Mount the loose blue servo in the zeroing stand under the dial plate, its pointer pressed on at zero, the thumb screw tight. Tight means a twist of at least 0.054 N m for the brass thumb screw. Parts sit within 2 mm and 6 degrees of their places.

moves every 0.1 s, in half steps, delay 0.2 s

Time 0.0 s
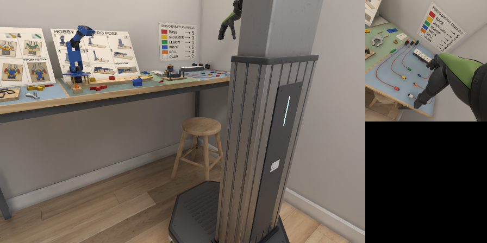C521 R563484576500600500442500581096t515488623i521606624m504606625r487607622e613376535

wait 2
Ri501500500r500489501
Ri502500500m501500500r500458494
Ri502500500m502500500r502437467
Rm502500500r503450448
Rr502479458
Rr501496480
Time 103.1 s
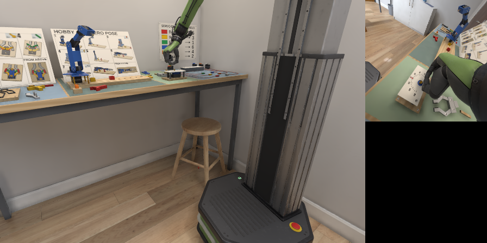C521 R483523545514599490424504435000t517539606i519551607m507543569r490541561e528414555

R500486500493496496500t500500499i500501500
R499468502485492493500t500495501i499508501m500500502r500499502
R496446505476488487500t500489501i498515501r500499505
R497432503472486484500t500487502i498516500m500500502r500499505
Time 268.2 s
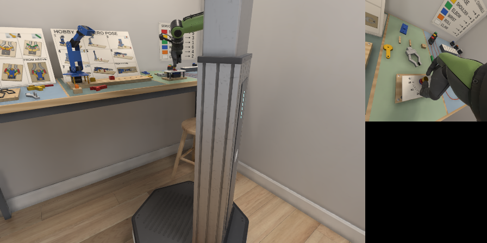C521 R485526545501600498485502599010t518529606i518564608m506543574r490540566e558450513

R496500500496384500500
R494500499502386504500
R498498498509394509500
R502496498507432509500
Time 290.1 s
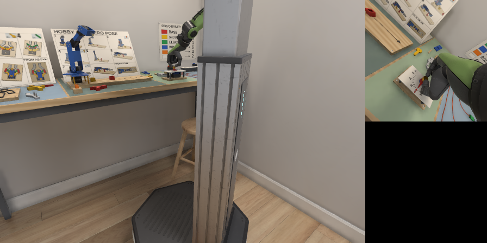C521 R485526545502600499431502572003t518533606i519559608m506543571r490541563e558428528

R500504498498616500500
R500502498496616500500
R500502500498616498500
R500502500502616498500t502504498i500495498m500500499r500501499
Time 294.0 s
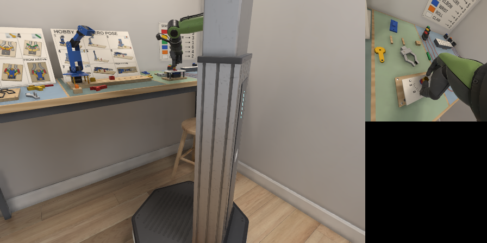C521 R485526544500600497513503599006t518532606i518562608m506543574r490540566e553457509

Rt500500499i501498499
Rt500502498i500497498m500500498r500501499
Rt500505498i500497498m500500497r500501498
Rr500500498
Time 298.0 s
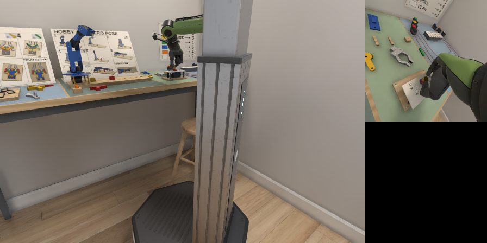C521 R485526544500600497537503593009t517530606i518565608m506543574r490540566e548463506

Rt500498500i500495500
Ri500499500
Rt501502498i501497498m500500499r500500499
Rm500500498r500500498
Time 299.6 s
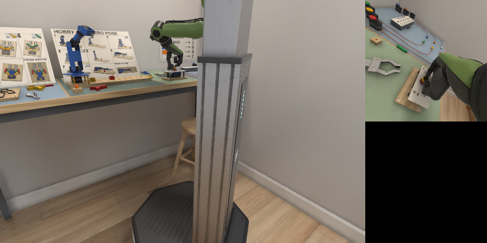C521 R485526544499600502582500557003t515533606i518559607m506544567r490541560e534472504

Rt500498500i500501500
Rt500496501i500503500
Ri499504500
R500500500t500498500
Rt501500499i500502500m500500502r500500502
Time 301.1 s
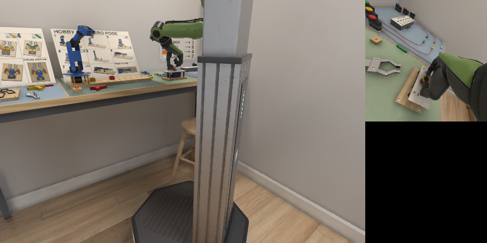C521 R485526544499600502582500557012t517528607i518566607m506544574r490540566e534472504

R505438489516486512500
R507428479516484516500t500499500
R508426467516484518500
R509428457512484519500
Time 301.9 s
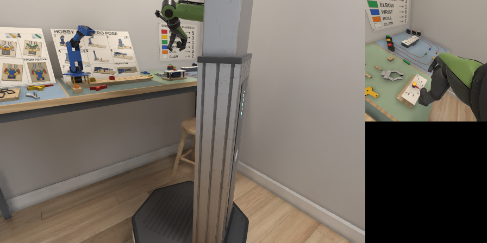C521 R487502536478596518570502571034t515513610i515580610m506544574r490540566e553457510

hold
hold
hold
hold
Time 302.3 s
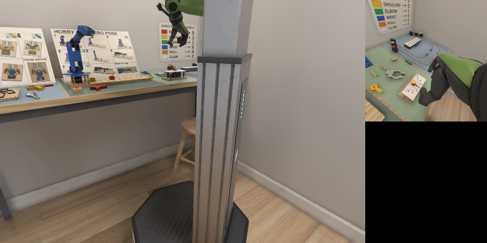C521 R487497533474595518567504574034t515513610i515580610m506544574r490540566e555454511

hold
R498502502
hold
hold
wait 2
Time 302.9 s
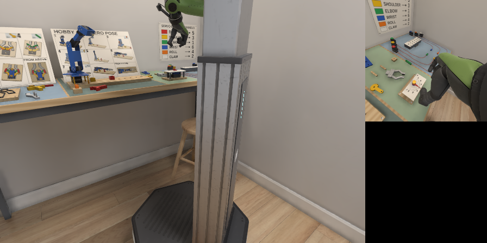C521 R487498533474595518567504574034t515513610i515580610m506544574r490540566e555454511

hold
hold
hold
hold
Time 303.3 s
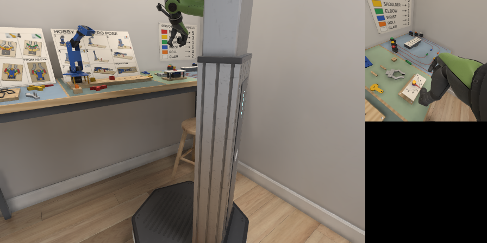C521 R487498533474595518567504574034t515513610i515580610m506544574r490540566e555454511

hold
hold
hold
hold
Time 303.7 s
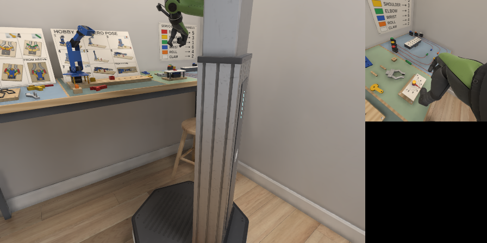C521 R487498533474595518567504574034t515513610i515580610m506544574r490540566e555454511

done
